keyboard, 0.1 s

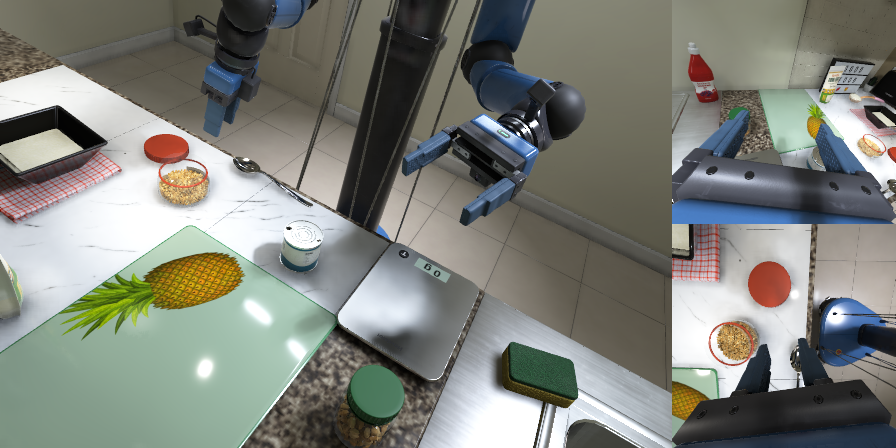R -127 443 719, -19 98 11, 33 -4 94, 40. L 193 313 443, -76 30 -58, -60 0 80, 94. Camera 549, 13 66 74, 98 -19 0

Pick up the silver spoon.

R> d20 f5 s5 e2 j2
